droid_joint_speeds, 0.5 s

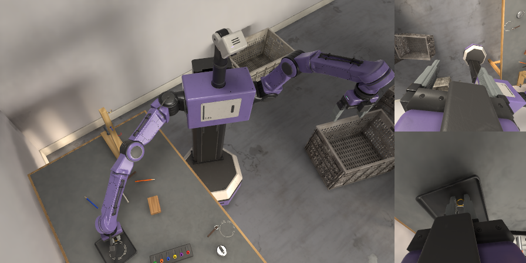R joints 86 47 40 32 -25 -67 155, 563 -606 18, 8 -5 -100, -31 95 -7, 19. L joints 165 4 -26 47 73 -159 45, 432 398 641, 0 0 -100, 0 -100 0, 94. Torso joints 786. Base. Camera 961 -252 1503, -54 9 -84, 17 99 -1

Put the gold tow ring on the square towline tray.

[-0.01, 0.00, 0.00, -0.01, 0.01, -0.01, 0.00, 0.69, 0.00, 0.00, 0.00, 0.00, 0.00, 0.00, 0.00, 0.00, 0.000, 0.000, 0.000, 0.000]
